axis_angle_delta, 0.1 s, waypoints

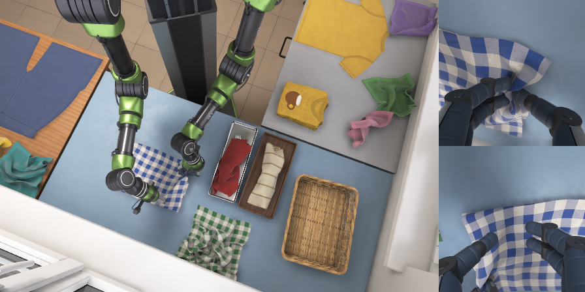R 523 -270 98, 9 -2 -100, -56 -83 -4, 34, tips 0 -26 146, 12 25 147, -12 25 147. L 443 -127 32, 14 -38 -92, 55 80 -24, 0, tips 0 8 143, 12 -9 144, -12 -8 144. Base. Camera 641 -34 1268, -22 6 -97, 22 98 1

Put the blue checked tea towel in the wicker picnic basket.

right position: 4.4 5.1 -3.6; rotation: -0.14 0.99 0.00 5.6; thumb: 0.0 0.0 0.0; index: 0.0 0.0 0.0; middle: 0.0 0.0 0.0
left position: 0.0 0.0 0.0; rotation: -0.94 -0.33 0.10 1.0; thumb: 0.0 -1.4 -0.7; index: 0.0 1.1 -0.5; middle: 0.0 1.1 -0.4
base: 0.0 0.0 0.0
